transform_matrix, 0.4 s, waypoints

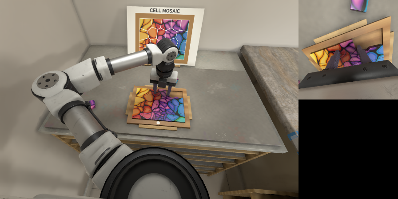R 666 -16 52, 0 0 -100, -11 -99 0, 53. Base. Head 5 53. Camera 244 7 548, 60 5 -80, 9 -100 0
matrix: 0.994 -0.109 0.000 0.666 -0.109 -0.994 0.000 -0.016 0.000 0.000 -1.000 0.052; gripper: 0.053
base: 0.000 0.000 0.000
head: 0.091 0.927

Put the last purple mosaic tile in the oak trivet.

matrix: 0.994 -0.109 0.000 0.666 -0.109 -0.994 0.000 -0.015 0.000 0.000 -1.000 0.060
head: 0.089 0.925
